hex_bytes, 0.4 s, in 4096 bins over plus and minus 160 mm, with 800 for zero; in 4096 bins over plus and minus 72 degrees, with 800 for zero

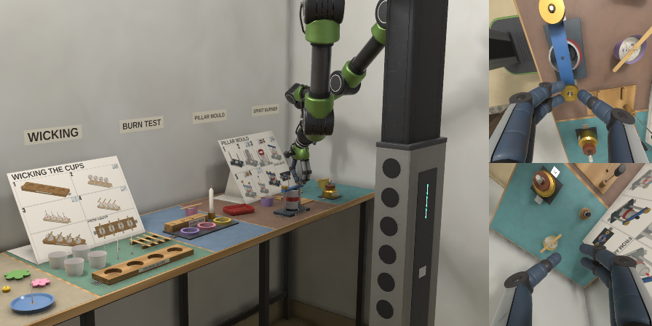R 304 395 2620, 0 100 0, -100 0 -8, 27, tips 0 -23 146, 12 22 146, -12 22 147. L 226 501 2267, 1 100 -2, -56 2 83, 18, tips 0 19 145, 12 -17 146, -12 -16 146. Base. Camera 1426, 0 19 98, 100 0 0

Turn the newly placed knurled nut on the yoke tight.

800800800800800800C8E8008008008008008008008008007F77FB7FC7FD7FE930F97800800800800800800800800800800800800
